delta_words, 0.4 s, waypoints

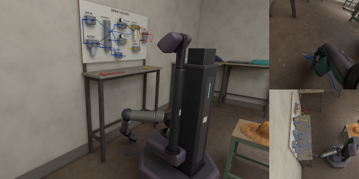R -1 962 1508, -9 92 37, 99 2 17, 0, tips 17 37 106, 19 53 108, 6 45 63, -10 42 57, -22 41 52. Base. Camera 996, 0 25 97, 100 -2 0

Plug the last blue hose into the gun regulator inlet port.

R right 5 up 74 near 26 tipnear 9 ccw 5 tipleft 15t501506497i501493496m500500500r500501499l501499501 B500500500
